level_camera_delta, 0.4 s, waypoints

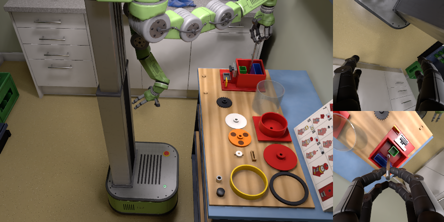R 468 821 1350, 0 100 -1, -67 0 74, 4, tips 18 -11 146, 18 10 146, -18 5 145, -18 -5 145. L -119 1349 1448, -43 87 26, -82 -25 -51, 126, tips 18 74 147, 18 -74 147, -18 -74 147, -18 74 147. Base. Camera 1939, 1 70 71, 100 -1 0

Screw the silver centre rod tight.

R504500485500602499496t500514493i500479489m500481489r500519490 L500500500 B500500500
